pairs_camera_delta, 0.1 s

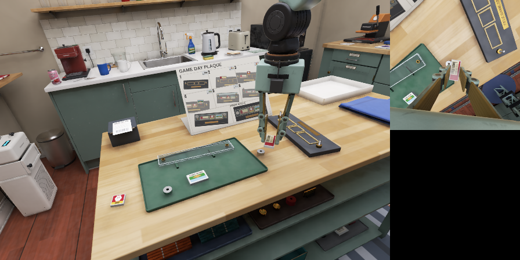R 256 18 674, 7 87 49, 91 15 -40, 31. Camera 464, -9 -86 -50

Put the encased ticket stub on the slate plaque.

position x=+54 y=-15 z=+17 rotation rx=-0.8 ry=-9.9 rz=-6.8 grip=-10
